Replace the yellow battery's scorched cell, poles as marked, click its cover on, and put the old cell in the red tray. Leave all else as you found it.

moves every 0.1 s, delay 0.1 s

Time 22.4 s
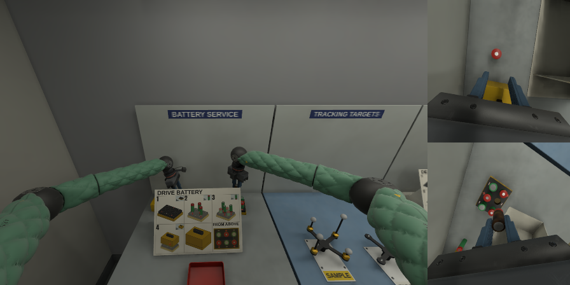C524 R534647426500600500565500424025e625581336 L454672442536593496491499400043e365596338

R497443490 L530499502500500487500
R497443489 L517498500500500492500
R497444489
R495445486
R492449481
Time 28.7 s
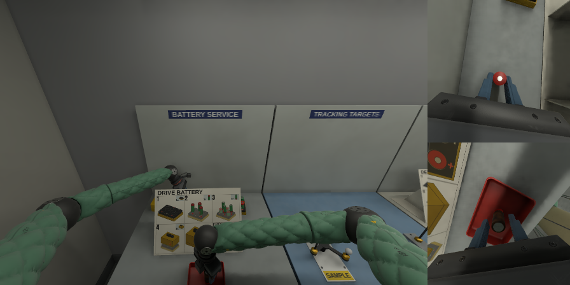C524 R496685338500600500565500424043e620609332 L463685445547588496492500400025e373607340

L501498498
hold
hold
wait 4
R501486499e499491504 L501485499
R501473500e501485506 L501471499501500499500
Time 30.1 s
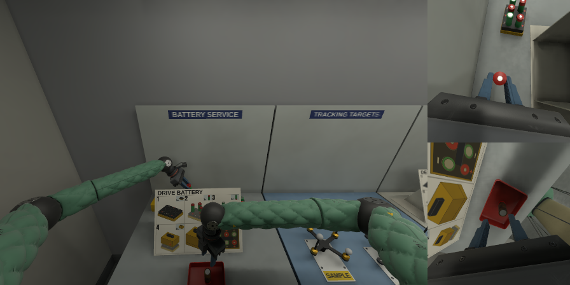C524 R498661346486598489565501424043e630598331 L465656444563577510494518402025e360601333

R508457527487500515500 L506439498513500484500e487502488
R508456528488500516500 L506438497512500484500e490504489
R508455529488500516500 L505437497513500483500e492506490
R508456527488500516500 L505437496513500484500e495508492
R508455527487500516500 L505438496512500484500e497509493
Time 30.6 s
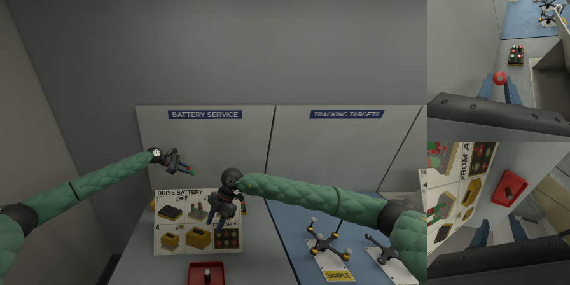C524 R501641359463588470565502424043e637596326 L467628443580555524501538408025e351600325

R509454528487500516500 L506438494513500484500e499511494
R509454528488500516500 L507441492513500484500e501514495
R509455527488500515500 L510449486513501484500e503519494
R509454528487500516500 L514455480513501483500
R509453528487500516500 L517464472513500483500
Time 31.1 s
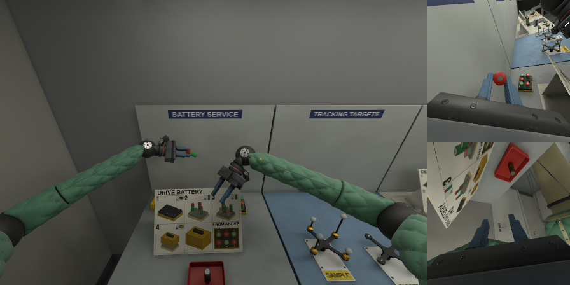C524 R506614376438562451564503423043e638598325 L471596437592519533516558420025e347606318

R509455527488500515500 L520473466512500484500
R509454528488500515500 L524482458512500484500
R509456526488500515500 L527489453513500484500e521558480
R507462522489500513500 L529493449513501484500e529567477
R506471517492500510500 L529494448513501484500e540574475
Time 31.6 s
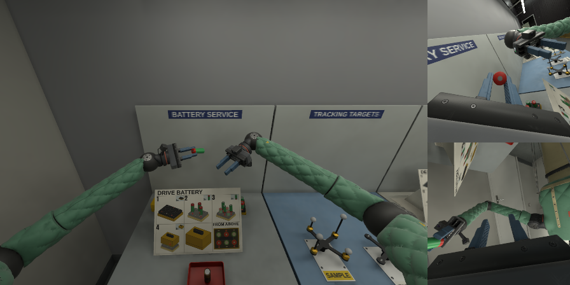C524 R510591391426532441563504423043e632600328 L483587416593486534534567434025e351629306

R504484509 L530495446513500483500e551581470
R501494501498500502500 L528496447513500483500e561582467
L525502451512500484500e571581463
L523509455512501485500e579577458
L518512466510500487500e573560461
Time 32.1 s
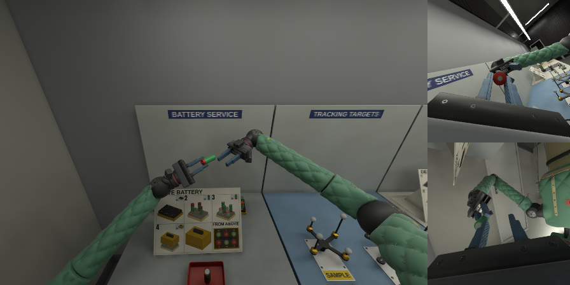C524 R511587394425526440563504423043e630601330 L496587391584453527553568450025e379668286

L512513477507500490500e558541470
L507509486504500495500e537523484
Le518509497
hold
hold
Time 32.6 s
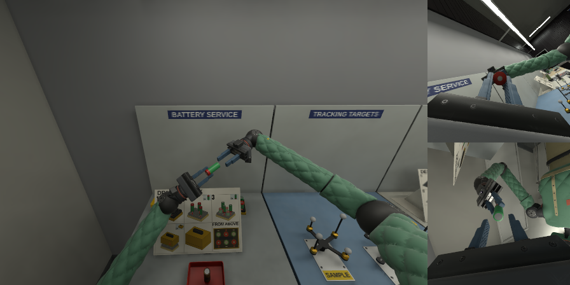C524 R510587394425526440563504423043e629601330 L498591385580444524560566454025e394680277

hold
R501498499
L501499498
L502499498
hold
hold
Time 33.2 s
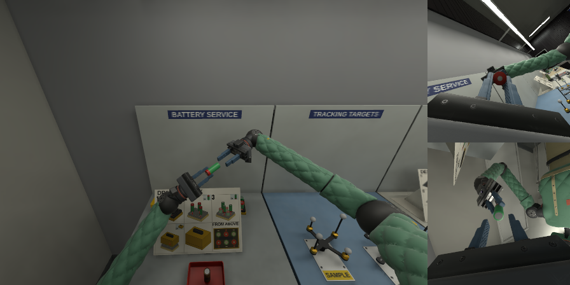C524 R511587394425526440563504423043e629601330 L499591385580445524559566454025e394680277

hold
R495501494
R490503489
R487503486500499500500
R486503486
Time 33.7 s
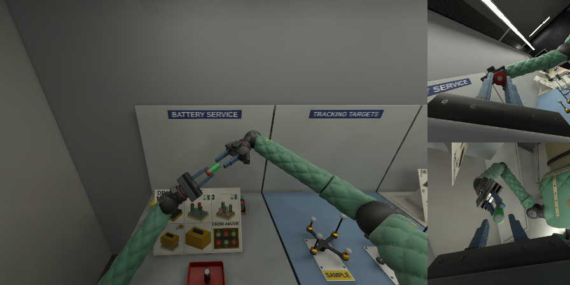C524 R507589391425526439564504423043e628602330 L499591384580445524559566454025e394680277

R486504487
R489503489
R494501492
hold
hold
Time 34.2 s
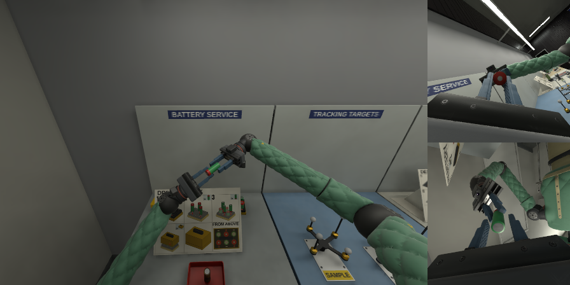C524 R502591387425526439564503423043e628604330 L499591385580445524559566454025e394680277

hold
R501498499500500500460
R501498499500500500460
R500498498500500500466
hold
hold
